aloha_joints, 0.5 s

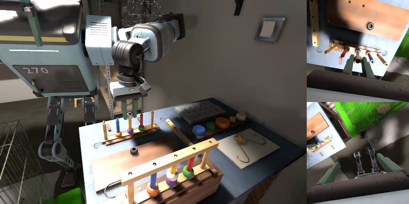R joints 144 1 -66 94 113 -112 101, 362 47 1080, 0 0 -100, 0 -100 0, 110. L joints -9 112 40 123 101 -77 62, 425 355 854, 0 0 -100, 27 -96 0, 24. Torso joints 304. Base. Camera 867 341 1153, -85 19 -48, 18 98 5
[-0.161, 1.960, 0.689, 2.147, 1.756, -1.335, 1.086, 0.22, 2.505, 0.026, -1.145, 1.639, 1.975, -1.953, 1.767, 1.00, 0.304, 0.000, 0.000, 0.000]

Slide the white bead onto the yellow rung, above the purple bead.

[-0.219, 1.949, 0.701, 2.151, 1.711, -1.310, 1.097, 0.19, 2.505, 0.026, -1.144, 1.638, 1.975, -1.953, 1.767, 1.00, 0.304, 0.000, 0.000, 0.000]
